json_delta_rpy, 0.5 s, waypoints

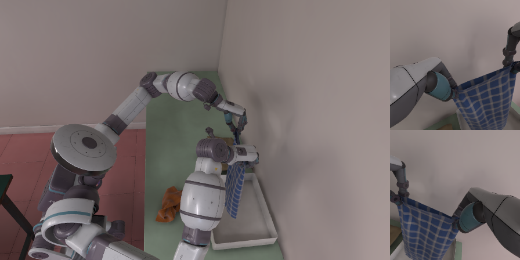R 779 -79 557, 27 27 -93, 96 -6 26, 0, tips 16 48 153, 26 63 155, 6 66 156. L 794 109 555, 23 -26 -94, -97 7 -25, 0, tips 18 -48 154, 26 -64 155, 5 -64 155. Base. Camera 442 -721 1371, 13 72 -69, 99 -12 6

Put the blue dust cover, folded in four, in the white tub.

{"right": {"position": {"x": 152.7, "y": -13.5, "z": -24.1}, "rotation": {"roll": -0.1, "pitch": -0.2, "yaw": 3.9}, "thumb": {"thumb_x": 8.6, "thumb_y": 27.4, "thumb_z": -10.7}, "index": {"index_x": 3.0, "index_y": -19.3, "index_z": -8.2}, "middle": {"middle_x": 0.2, "middle_y": -11.6, "middle_z": -5.9}}, "left": {"position": {"x": 137.7, "y": -12.2, "z": -23.4}, "rotation": {"roll": -0.2, "pitch": -0.3, "yaw": 4.1}, "thumb": {"thumb_x": 6.4, "thumb_y": -30.5, "thumb_z": -11.5}, "index": {"index_x": 2.9, "index_y": 19.8, "index_z": -7.7}, "middle": {"middle_x": 1.2, "middle_y": 8.4, "middle_z": -4.0}}, "base": {"forward": -0.1, "left": 0.1, "turn_left": 0.0}}
